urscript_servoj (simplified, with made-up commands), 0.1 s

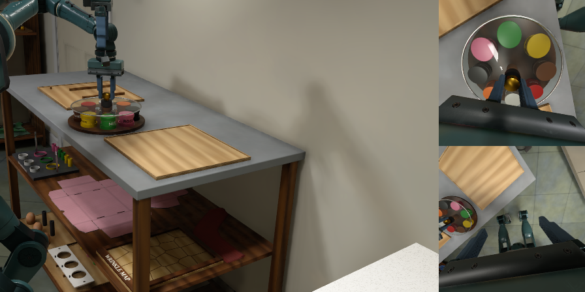R joints 135 19 -103 84 -48 98 -117, 413 -55 1168, 0 0 -100, 0 -100 0, 110. L joints -45 117 38 115 103 -73 -60, 398 323 920, 0 0 -100, -98 19 0, 29. Torso joints 339. Base. Camera 493 -1349 1368, 17 92 -35, 99 -16 6
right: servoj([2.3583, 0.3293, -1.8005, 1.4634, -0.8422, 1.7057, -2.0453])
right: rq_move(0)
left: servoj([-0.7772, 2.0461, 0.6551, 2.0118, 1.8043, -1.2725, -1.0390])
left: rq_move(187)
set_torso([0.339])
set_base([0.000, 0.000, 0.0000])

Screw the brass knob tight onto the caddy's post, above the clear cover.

right: servoj([2.3575, 0.3287, -1.8008, 1.4627, -0.8425, 1.7055, -2.0456])
left: servoj([-0.7959, 2.0372, 0.6757, 2.0107, 1.7951, -1.2808, -1.5267])
left: rq_move(214)
set_base([0.000, 0.000, -0.0001])
